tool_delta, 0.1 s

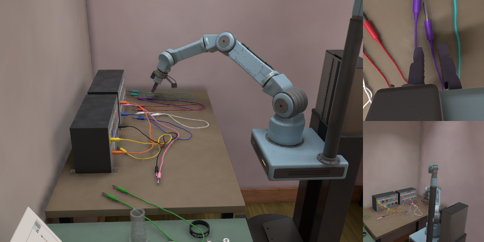R -141 684 1837, -42 90 6, 15 0 99, 20. Base. Camera 748, 1 43 90, 100 -1 0

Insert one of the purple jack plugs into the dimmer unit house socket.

R498500523500500500500 B500500500
